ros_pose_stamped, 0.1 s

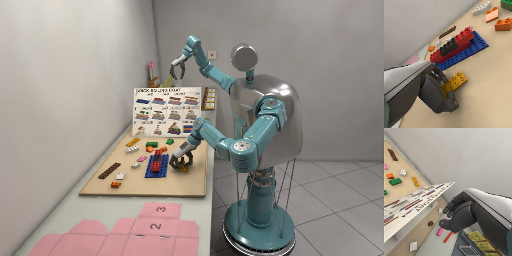R 426 -349 324, -1 0 -100, 99 -14 -1, 16, tips 15 31 124, 21 63 125, 4 62 125. L 500 185 10, 0 -1 -100, -98 -20 0, 16, tips 17 -25 107, 18 -67 108, 6 -45 63. Base. Camera 591 1127 617, -14 -91 -40, -98 18 -5
right_pose: {position: {x: 0.4260, y: -0.3490, z: 0.3241}, orientation: {x: -0.755, y: -0.656, z: 0.002, w: 0.002}}
right_gripper: {position: 0.0165}
right_thumb: {thumb_x: 0.0153, thumb_y: 0.0311, thumb_z: 0.1243}
right_index: {index_x: 0.0208, index_y: 0.0627, index_z: 0.1250}
right_middle: {middle_x: 0.0042, middle_y: 0.0624, middle_z: 0.1251}
left_pose: {position: {x: 0.4998, y: 0.1853, z: 0.0096}, orientation: {x: 0.775, y: -0.632, z: 0.001, w: 0.002}}
left_gripper: {position: 0.0158}
left_thumb: {thumb_x: 0.0171, thumb_y: -0.0253, thumb_z: 0.1067}
left_index: {index_x: 0.0175, index_y: -0.0674, index_z: 0.1077}
left_middle: {middle_x: 0.0063, middle_y: -0.0448, middle_z: 0.0630}
base: {forward: 0.0000, left: 0.0000, turn_left: 0.000}

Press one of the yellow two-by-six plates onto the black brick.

right_pose: {position: {x: 0.4260, y: -0.3490, z: 0.3242}, orientation: {x: -0.755, y: -0.656, z: 0.002, w: 0.002}}
right_thumb: {thumb_x: 0.0152, thumb_y: 0.0313, thumb_z: 0.1242}
right_index: {index_x: 0.0208, index_y: 0.0633, index_z: 0.1249}
right_middle: {middle_x: 0.0042, middle_y: 0.0632, middle_z: 0.1250}
left_pose: {position: {x: 0.5059, y: 0.1800, z: 0.0286}, orientation: {x: 0.764, y: -0.645, z: 0.001, w: 0.002}}
left_gripper: {position: 0.0004}
left_thumb: {thumb_x: 0.0177, thumb_y: -0.0355, thumb_z: 0.1029}
left_index: {index_x: 0.0194, index_y: -0.0558, index_z: 0.1029}
left_middle: {middle_x: 0.0064, middle_y: -0.0449, middle_z: 0.0630}
